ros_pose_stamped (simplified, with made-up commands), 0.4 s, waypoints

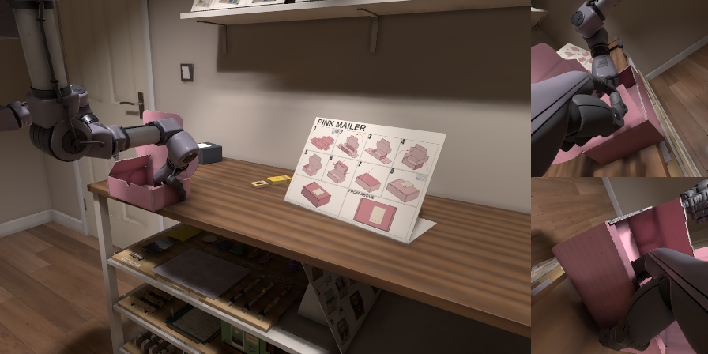R 449 -92 821, 45 8 -89, -15 99 1, 58, tips 15 10 124, 24 83 126, 5 83 125, -14 83 122, -36 84 109. L 387 147 909, 3 -24 -97, -8 97 -24, 0, tips 33 -78 94, 26 -110 121, 5 -40 64, -11 -38 59, -27 -36 54. Base. Camera -316 -928 1217, 81 51 -29, 54 -84 2
right_pose: {position: {x: 0.4487, y: -0.0920, z: 0.8211}, orientation: {x: -0.071, y: 0.969, z: 0.025, w: 0.234}}
right_gripper: {position: 0.0575}
right_thumb: {thumb_x: 0.0153, thumb_y: 0.0104, thumb_z: 0.1245}
right_index: {index_x: 0.0237, index_y: 0.0828, index_z: 0.1257}
right_middle: {middle_x: 0.0050, middle_y: 0.0830, middle_z: 0.1254}
right_ring: {ring_x: -0.0140, ring_y: 0.0830, ring_z: 0.1217}
right_little: {little_x: -0.0357, little_y: 0.0836, little_z: 0.1092}
left_pose: {position: {x: 0.3875, y: 0.1473, z: 0.9092}, orientation: {x: -0.041, y: 0.992, z: -0.122, w: 0.008}}
left_gripper: {position: 0.0000}
left_thumb: {thumb_x: 0.0329, thumb_y: -0.0780, thumb_z: 0.0945}
left_index: {index_x: 0.0264, index_y: -0.1098, index_z: 0.1212}
left_middle: {middle_x: 0.0050, middle_y: -0.0404, middle_z: 0.0641}
left_ring: {ring_x: -0.0112, ring_y: -0.0375, ring_z: 0.0585}
left_little: {little_x: -0.0269, little_y: -0.0364, little_z: 0.0541}
base: {forward: 0.0000, left: 0.0000, turn_left: 0.000}

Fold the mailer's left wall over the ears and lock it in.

right_pose: {position: {x: 0.4448, y: -0.0932, z: 0.8152}, orientation: {x: -0.074, y: 0.970, z: 0.019, w: 0.231}}
right_gripper: {position: 0.0582}
right_thumb: {thumb_x: 0.0152, thumb_y: 0.0106, thumb_z: 0.1245}
right_index: {index_x: 0.0238, index_y: 0.0843, index_z: 0.1253}
right_middle: {middle_x: 0.0050, middle_y: 0.0832, middle_z: 0.1255}
right_ring: {ring_x: -0.0137, ring_y: 0.0825, ring_z: 0.1219}
right_little: {little_x: -0.0356, little_y: 0.0837, little_z: 0.1091}
left_pose: {position: {x: 0.3899, y: 0.1212, z: 0.8834}, orientation: {x: -0.042, y: 0.992, z: -0.123, w: 0.008}}
left_thumb: {thumb_x: 0.0324, thumb_y: -0.0776, thumb_z: 0.0945}
left_index: {index_x: 0.0264, index_y: -0.1131, index_z: 0.1197}
left_middle: {middle_x: 0.0050, middle_y: -0.0406, middle_z: 0.0637}
left_ring: {ring_x: -0.0110, ring_y: -0.0376, ring_z: 0.0584}
left_little: {little_x: -0.0266, little_y: -0.0365, little_z: 0.0540}
